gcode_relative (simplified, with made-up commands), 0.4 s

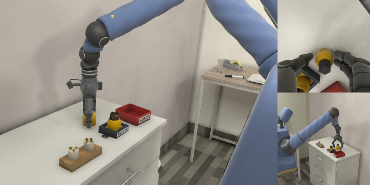R 772 26 28, 1 -1 -100, 77 -64 1, 65, tips 0 -44 176, 15 43 178, -15 44 178. Base. Camera -102 736 553, 62 -71 -34, -74 -67 7

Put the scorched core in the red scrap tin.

G91 G1 X-0.5 Y0.0 Z39.5 A0.0 B0.1 C0.5 S66.5
